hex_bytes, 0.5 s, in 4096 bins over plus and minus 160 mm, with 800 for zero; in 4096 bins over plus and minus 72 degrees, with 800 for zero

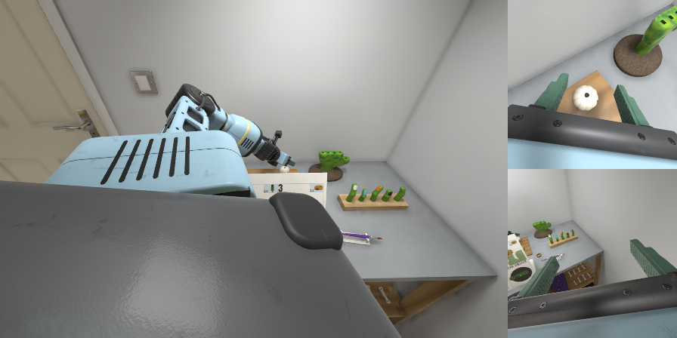R 376 100 -131, 51 31 80, 86 -23 -46, 110. L 150 508 719, 56 63 54, 69 1 -72, 71. Head 75 38. Camera 606, 0 62 79, 100 0 0

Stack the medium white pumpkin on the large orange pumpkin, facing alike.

8008008008008008000006F67EE9188D77FF75265D800800
